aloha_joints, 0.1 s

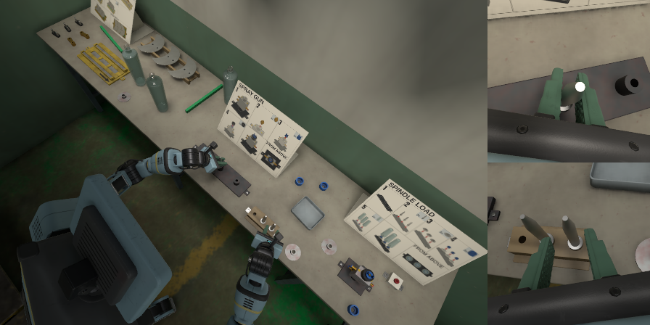R joints 89 23 -40 88 -133 72 8, 704 -110 115, 62 41 -66, 55 -83 0, 36. L joints 78 35 -30 96 -144 78 23, 690 283 81, 70 -9 -71, -12 -99 0, 15. Torso joints 337. Base. Camera 430 -188 1190, 28 34 -90, 86 -51 7
[1.370, 0.606, -0.521, 1.678, -2.517, 1.370, 0.396, 0.14, 1.553, 0.394, -0.696, 1.541, -2.324, 1.252, 0.136, 0.33, 0.337, 0.000, 0.000, 0.000]

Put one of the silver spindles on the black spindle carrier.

[1.363, 0.606, -0.523, 1.677, -2.516, 1.368, 0.398, 0.00, 1.553, 0.395, -0.695, 1.543, -2.323, 1.253, 0.137, 0.33, 0.337, 0.000, 0.000, 0.000]
